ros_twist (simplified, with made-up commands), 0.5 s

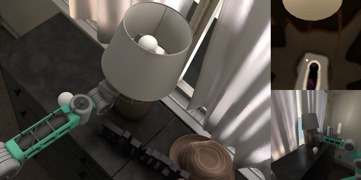R 476 -527 398, 33 -46 82, 90 41 -13, 63. Camera -161 -346 1271, 48 -15 -87, -2 -99 16

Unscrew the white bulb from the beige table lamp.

twist: {linear: {x: -0.002, y: -0.002, z: 0.000}, angular: {x: -0.01, y: 0.01, z: 0.69}}
gripper: {position: 0.056}
